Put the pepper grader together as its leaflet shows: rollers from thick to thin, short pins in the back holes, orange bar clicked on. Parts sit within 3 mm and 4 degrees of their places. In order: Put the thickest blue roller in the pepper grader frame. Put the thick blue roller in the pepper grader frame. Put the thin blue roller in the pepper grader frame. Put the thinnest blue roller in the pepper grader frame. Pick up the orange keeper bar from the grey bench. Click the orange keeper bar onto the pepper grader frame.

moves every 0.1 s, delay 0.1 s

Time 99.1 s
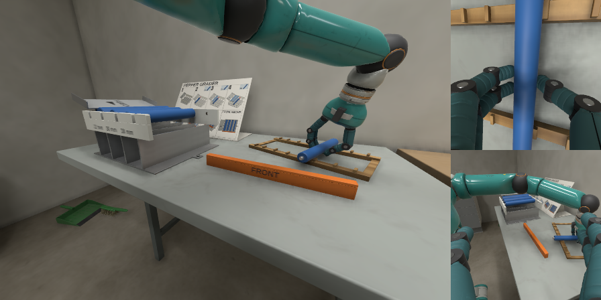C517 R577463246435507576576497565126t500425646i512574647m488574647e604528178 L572532356492592537560534428022t500519645i512480646m488481646e504464322 E534517

L500482497
L501469494t500465479
L500459493499501500500
L491457493496508501500
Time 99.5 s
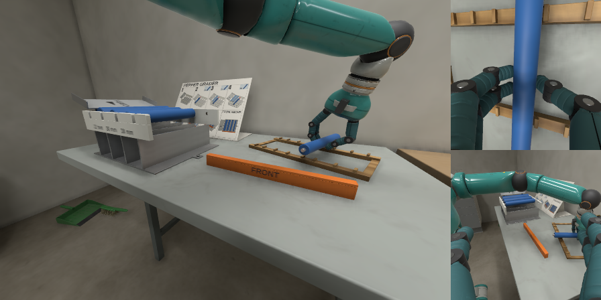C517 R577463246435507576576497565126t500425646i512574647m488574647e604528178 L572526354492592537560534428021t500518644i512480646m488481646e503460322 E534517

L479462495494517502500
L469472499492523503500e459478523
L464482502490527504500
L462488503489529505500
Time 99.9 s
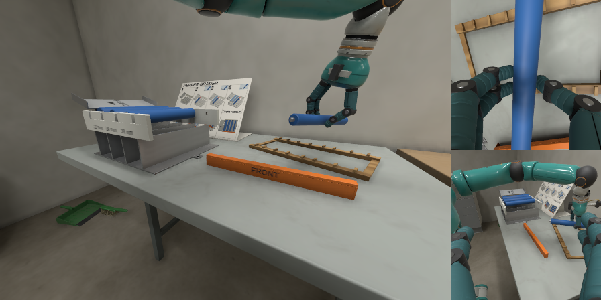C517 R577463246435507576576496565126t500425646i512574647m488574647e604528178 L565510352497595532542530414021t500518644i512480646m488481646e491450329 E534517

L462489502489529504500
L462489502489528504500
L462489503490528504500
L463488503490529504500
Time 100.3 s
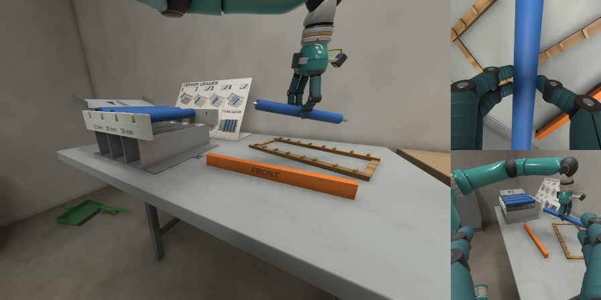C517 R577463246435507576576496565126t500425646i512574647m488574647e604528178 L549505353502599517501517401021t500518644i512480646m488481646e473448336 E534517

L463489503490529505500e471497504
L464489503490529504500e473495502
L464488502490528504500
L463488502490529505500
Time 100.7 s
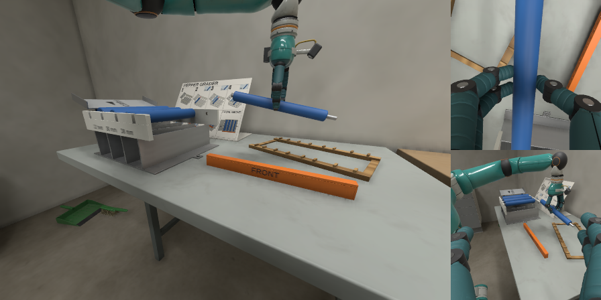C517 R577463246435507576576496565126t500425646i512574647m488574647e604528178 L533500354501600502459502409021t500518644i512480646m488481646e459447338 E534517

L463489503490529505500
L463490503490529505500
L462491503491529506500
L462491503492529506500e487493498
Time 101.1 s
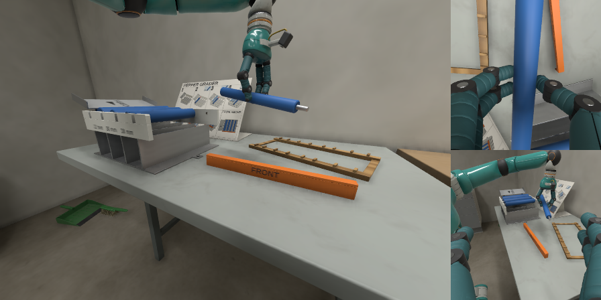C517 R577463246435507576576497565126t500425646i512574647m488574647e604528178 L516495355492599488425486435021t500518644i512480646m488481646e451447338 E534517

L462492504493529507500e487484495
L461492504494529507500e486479493
L460493503494529508500e485479492
L459494504495529508500t500466480i500531485m500530486e483480491
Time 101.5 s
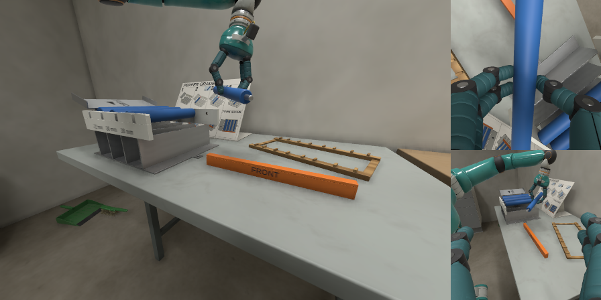C517 R577463246435507576576497565126t500425646i512574647m488574647e604528178 L500492356477596485407473474020t500518644i512480646m488481646e444441336 E534517

L458495504496529508500e481483491
L458497504498530509500e478486490
L459500504499529509500e475492491
L463509504500525508500
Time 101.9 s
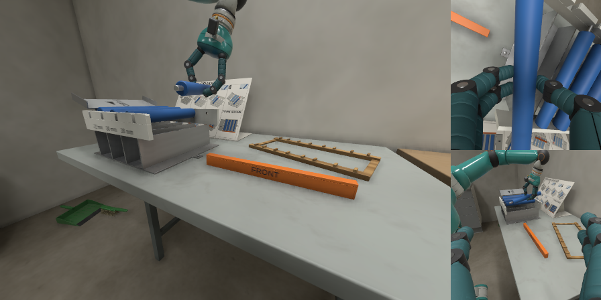C517 R577463246435507576576497565126t500425646i512574647m488574647e604528178 L481490358460591493409461517020t500518644i512480646m488481646e436434332 E534517

L469519504500521507500
L481522503500513505500
L493518501500505502500
L499510500
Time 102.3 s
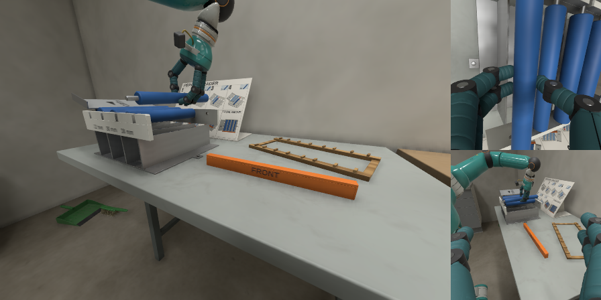C517 R577463246435507576576496565126t500425646i512574647m488574647e604528178 L468496360452587506422454542020t500518644i512480646m488481646e427436330 E534517

hold
hold
hold
L500500500
L500502501500499500500
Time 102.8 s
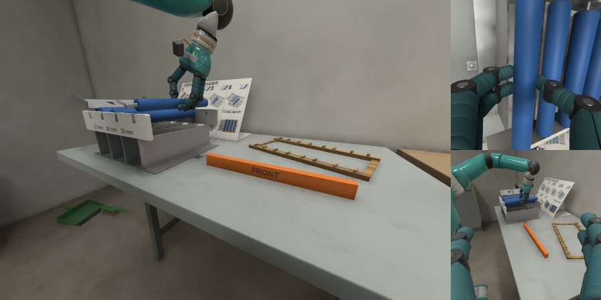C517 R577463246435507576576496565126t500425646i512574647m488574647e604528178 L467499360451587507423453543020t500518644i512480646m488481646e426437331 E534517

L499504502499499501500
L499505502499499501500
L499505501
L499505501
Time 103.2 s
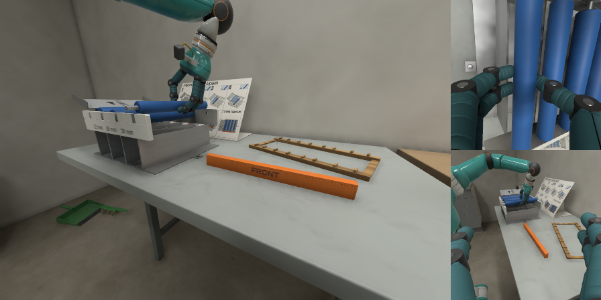C517 R577463246435507576576496565126t500425646i512574647m488574647e604528178 L467501361450587505423453543020t500518644i512480646m488481646e427438331 E534517

L500505501
L500505500499500500500
L500505500
L500504500
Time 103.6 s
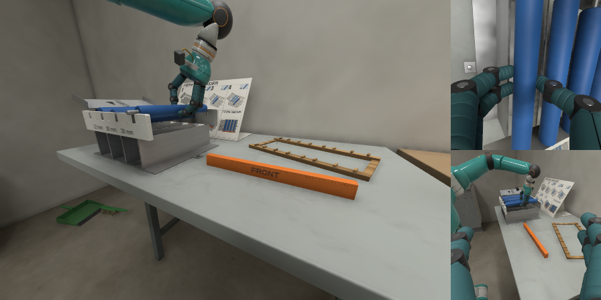C517 R577463246435507576576496565126t500425646i512574647m488574647e604528178 L467504361450587505423453543020t500518644i512480646m488481646e427439331 E534517

L501504500
L501505500
L500506500t500466481m500530485
L500505499
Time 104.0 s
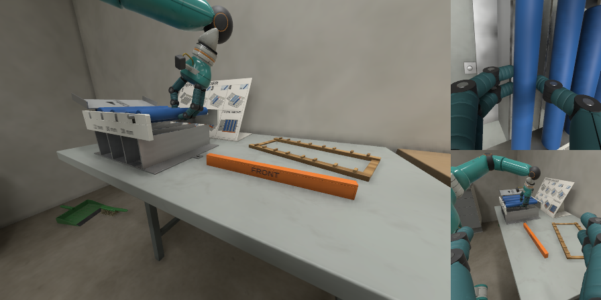C517 R577463246435507576576496565126t500425646i512574647m488574647e604528178 L467506361450587505423453543020t500518644i512480646m488481646e428439332 E534517

L500504500
L501503502
L502501504
L503500505
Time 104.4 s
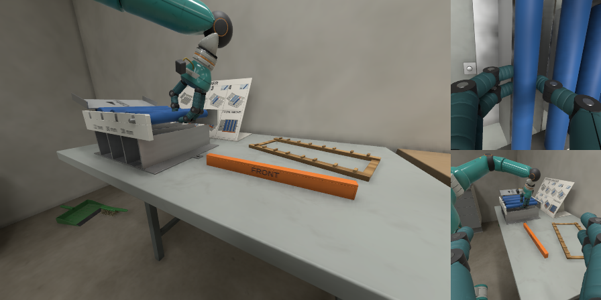C517 R577463246435507576576496565126t500425646i512574647m488574647e604528178 L467508361450587505423453543020t500518644i512480646m488481646e428440332 E534517

L503499505
L503499504
L502499503
hold
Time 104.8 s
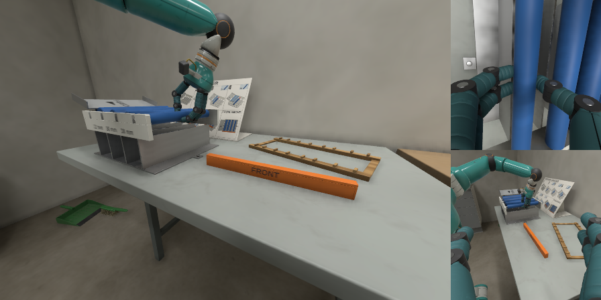C517 R577463246435507576576496565126t500425646i512574647m488574647e604528178 L468508363450587504423453543020t500518644i512480646m488481646e430440333 E534517

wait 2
L500500500t500482493i500517494m500516494
Lt500499500i500501500m500501500
Lt500501500i500499500m500499500
Lt500502500i500498500m500498500
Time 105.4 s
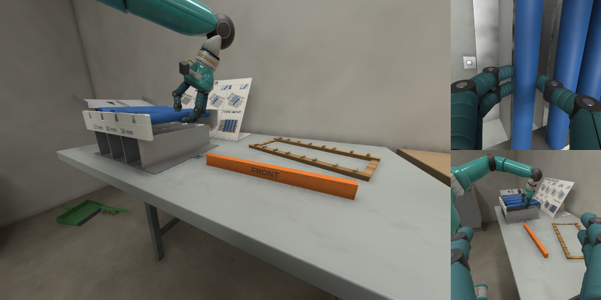C517 R577463246435507576576496565126t500425646i512574647m488574647e604528178 L468508364450587505423453543023t500519645i512479647m488479647e430441333 E534517

Lt500503499i500497499m500497499
Lt500505500i500496500m500496500
Lt500505500m500496500
Lt500504501i500498500m500498500
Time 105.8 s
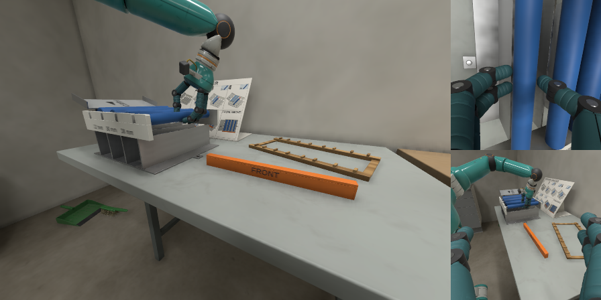C517 R577463246435507576576496565126t500425646i512574647m488574647e604528178 L468508364450587505423453543031t500523645i512475646m488476646e430441333 E534517

L502497500m500499500e503495499
L506490499
L512481498500499500500t500501500
L517473498
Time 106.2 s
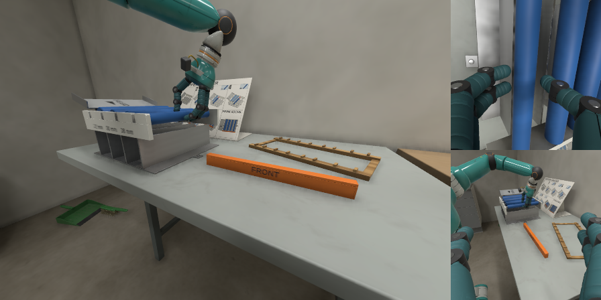C517 R577463246435507576576497565126t500425646i512574647m488574647e604528178 L470505363450587504423453543035t500526645i512474646m488474646e431439333 E534517

L523472492501493497500
L529477484502483494500
L531486477502476492500
L531493475503473491500e509493499
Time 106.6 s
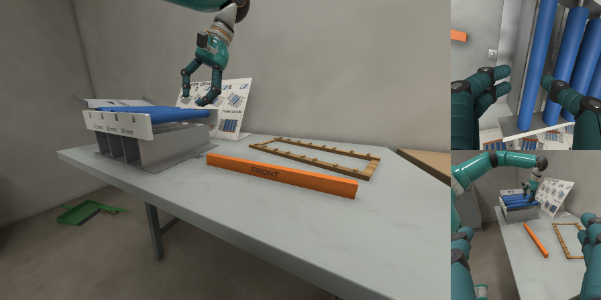C517 R577462246435507576576496565126t500425646i512574647m488574647e604528178 L481495359455589498414457528036t500527645i512474646m488474646e436435333 E534517

L531498474504472491500e505493498
L531501473505471491500e505495499
L531505473505471491500e503497499
L531507473506472491500
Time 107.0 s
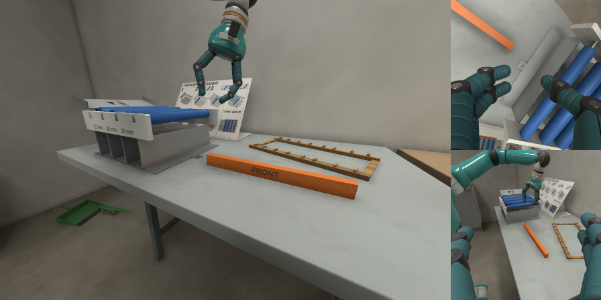C517 R577463246435507576576496565126t500425646i512574647m488574647e604528178 L494495347470595489406469487036t500527645i512474646m488474646e440433333 E534517

L531509473507472492500
L531510473507471492500
L530512473507471492500
L530513473507471493500e510494499
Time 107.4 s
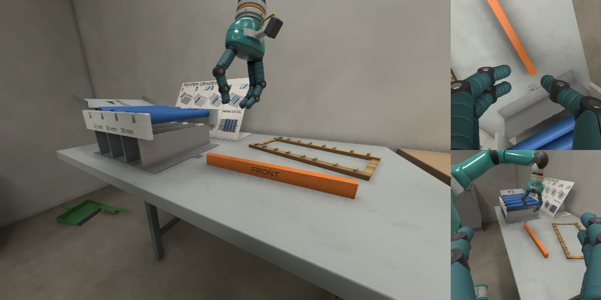C517 R577462246435507576576496565126t500425646i512574647m488574647e604528178 L508498335486598490417483447036t500527645i512474646m488474646e442432332 E534517

L529515474507472493500e514494499
L528519475508473493500e517495499
L522521480506478494500e516498500
L513519489504486496500
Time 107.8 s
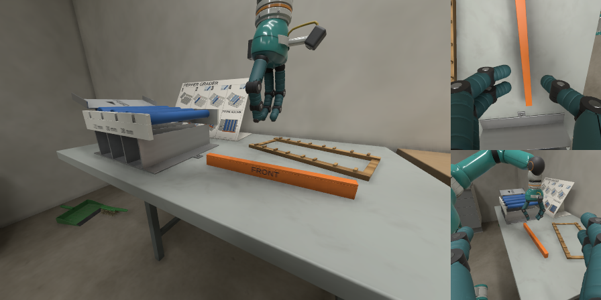C517 R577463246435507576576497565126t500425646i512574647m488574647e604528178 L520506324498600498443497418036t500527645i512474646m488474646e448430332 E534517

L505513496502493498500
L501507499
hold
hold
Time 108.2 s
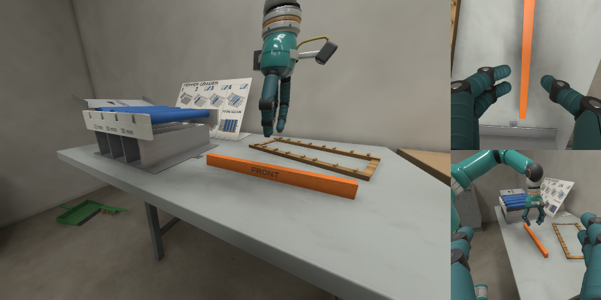C517 R577463246435507576576496565126t500425646i512574647m488574647e604528178 L523511322500600501451501413036t500527645i512474646m488474646e452430333 E534517

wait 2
L499506500
L498515501
L497526501499500500500
L498534502
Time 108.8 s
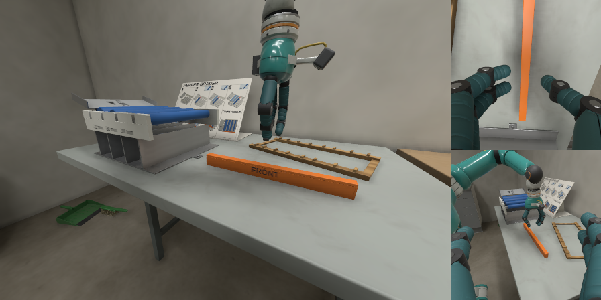C517 R577463246435507576576496565126t500425646i512574647m488574647e604528178 L522514323500600501451501413036t500527645i512474646m488474646e452432333 E534517

L498534501e508514505
L499529501e508509503
L500521500500501500500e506509503
L500516500e504509503
